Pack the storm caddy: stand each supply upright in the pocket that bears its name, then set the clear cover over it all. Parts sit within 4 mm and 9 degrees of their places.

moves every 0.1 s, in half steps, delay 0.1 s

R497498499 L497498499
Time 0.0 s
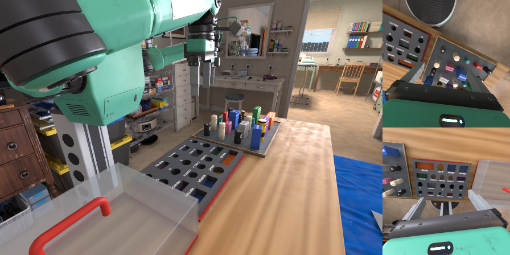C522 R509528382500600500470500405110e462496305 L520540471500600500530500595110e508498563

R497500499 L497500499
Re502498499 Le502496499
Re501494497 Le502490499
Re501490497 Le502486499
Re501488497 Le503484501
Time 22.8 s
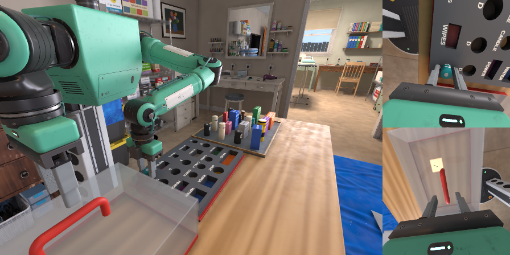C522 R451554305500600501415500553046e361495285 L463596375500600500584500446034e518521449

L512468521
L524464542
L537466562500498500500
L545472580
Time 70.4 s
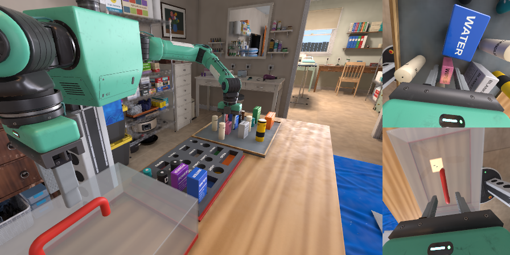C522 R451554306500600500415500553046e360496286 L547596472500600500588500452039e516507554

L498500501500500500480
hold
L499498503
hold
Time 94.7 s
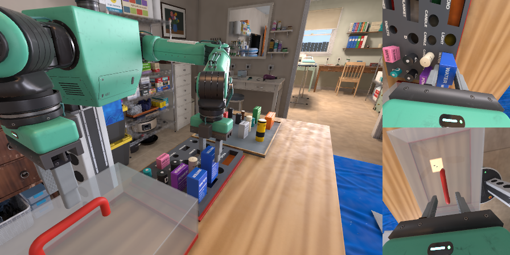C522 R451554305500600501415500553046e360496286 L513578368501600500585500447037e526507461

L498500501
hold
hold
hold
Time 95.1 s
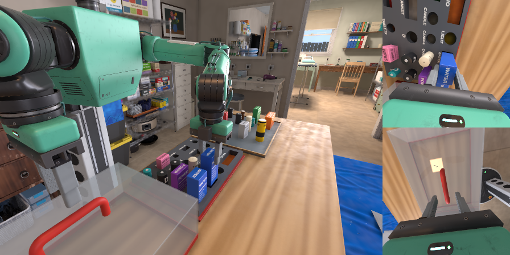C522 R451554305500600501415500553046e360496286 L513578368501600500585500447037e526508460

hold
L500496504
L501496506
hold
hold
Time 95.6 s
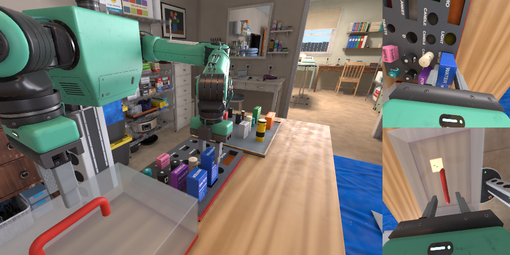C522 R451554305500600501415500553046e360496286 L513578369501600500585500447037e526508461

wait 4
L499500503
L496504502498498501500
L496506502
L499506503
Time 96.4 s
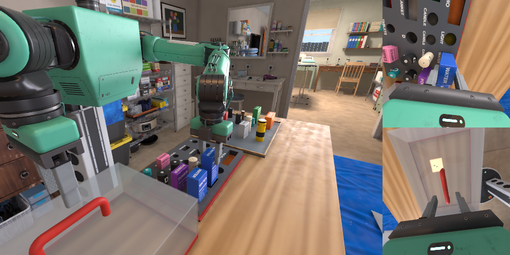C522 R451554305500600501415500553046e360496286 L513579369500600500585500448037e526509461

L499508503
L499508503
L499508503
L497508503
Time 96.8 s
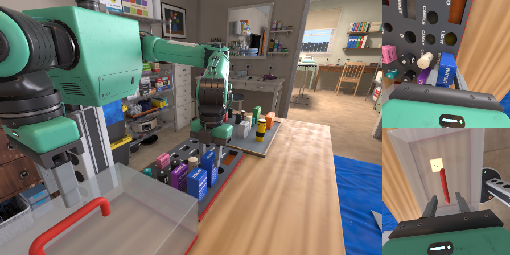C522 R451554305500600501415500553046e360496286 L513581369500600500585500448037e526510461

L497510503
L499508503
L499508503
L499508503
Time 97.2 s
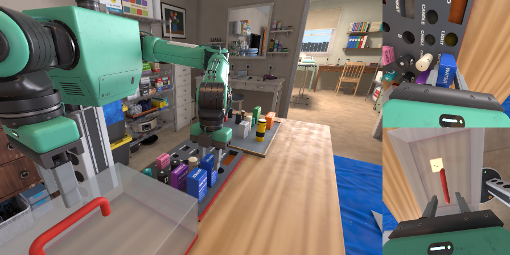C522 R451554305500600501415500553046e360496286 L513584369500600500585500448037e526512461

L498506501
L498502501
hold
L499500503
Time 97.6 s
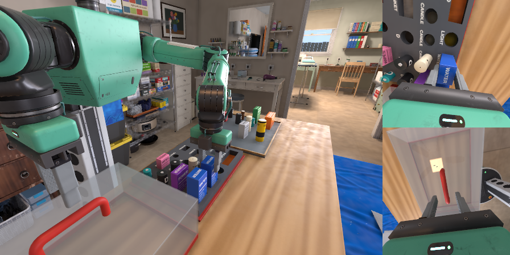C522 R451554306500600501415500553046e360496286 L513585369500600500585500448037e525512461

hold
L499498503500500500500
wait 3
L499498503500500500510
L499498503500500500509
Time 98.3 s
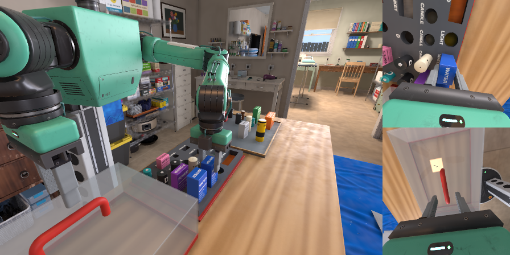C522 R451554305500600501415500553046e360496286 L513585369500600500585500448037e525512460

hold
hold
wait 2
L499486503
L500468504
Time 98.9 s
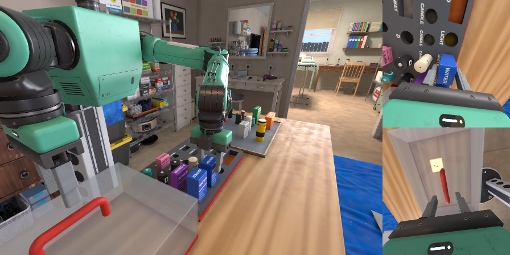C522 R451554305500600501415500553046e360496286 L513585369500600500585500448046e526512461

L506442517
L512428536
L523440564498498501500e525462565
L533466591
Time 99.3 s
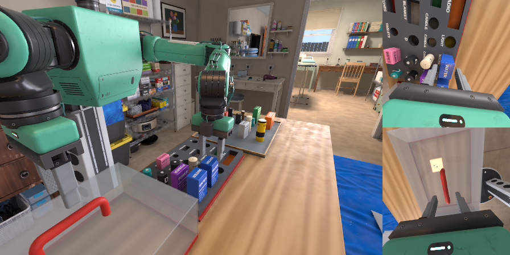C522 R451554305500600501415500553046e360496286 L515573374500600500585499448046e530504470

L538486603500498500500
L539500605
L538506603502496499500
L538506603502496499504e505494599
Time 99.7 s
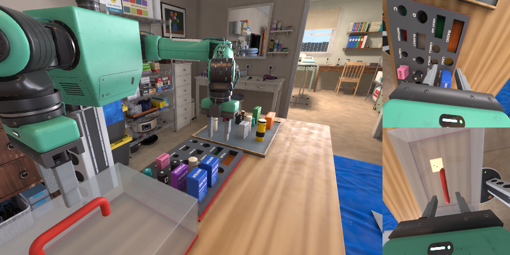C522 R451554306500600501415500553046e360496286 L523570393501600499586499449046e533503487

L539504605e500490597
L539504605501498502500e494498597
L538506603e489502595
L538506603500498500500e484498591
